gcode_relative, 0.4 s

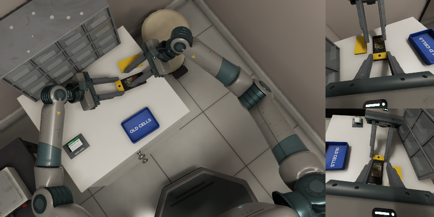R 699 25 47, 8 74 -66, 100 -10 1, 46. L 699 84 19, -7 -76 -64, -100 9 0, 47. Base. Camera 308 101 1269, 18 -10 -98, -47 -88 0

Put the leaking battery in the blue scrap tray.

T1 G91 G1 X-0.9 Y0.1 Z-13.2
T2 G91 G1 X0.0 Y0.0 Z0.0 A0.0 B0.0 C0.0 S39.0
